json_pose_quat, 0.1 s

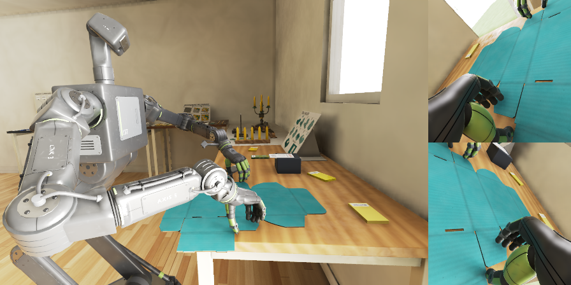R 488 -176 20, 10 12 -99, 63 76 16, 47, tips 14 16 124, 21 78 126, 4 78 125, -12 79 122, -27 80 109. L 467 184 20, 11 -11 -99, -68 71 -16, 47, tips 15 -15 124, 21 -78 126, 4 -78 125, -12 -78 122, -27 -80 109. Base. Camera 482 -754 360, -11 98 -18, 99 10 -4
{"right": {"position": [0.488, -0.176, 0.020], "rotation": [0.029, 0.338, 0.938, 0.074], "gripper": 0.047, "thumb": [0.014, 0.016, 0.124], "index": [0.021, 0.078, 0.126], "middle": [0.004, 0.078, 0.125], "ring": [-0.012, 0.079, 0.122], "little": [-0.027, 0.080, 0.109]}, "left": {"position": [0.467, 0.184, 0.020], "rotation": [0.032, -0.372, 0.925, -0.074], "gripper": 0.047, "thumb": [0.015, -0.015, 0.124], "index": [0.021, -0.078, 0.126], "middle": [0.004, -0.078, 0.125], "ring": [-0.012, -0.078, 0.122], "little": [-0.027, -0.080, 0.109]}, "base": [0.000, 0.000, 0.000]}

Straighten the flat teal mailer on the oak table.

{"right": {"position": [0.458, -0.179, 0.014], "rotation": [0.021, 0.343, 0.937, 0.069], "gripper": 0.053, "thumb": [0.016, 0.011, 0.125]}, "left": {"position": [0.459, 0.182, 0.017], "rotation": [0.028, -0.346, 0.935, -0.075], "gripper": 0.052, "thumb": [0.017, -0.012, 0.125], "ring": [-0.012, -0.079, 0.122]}}
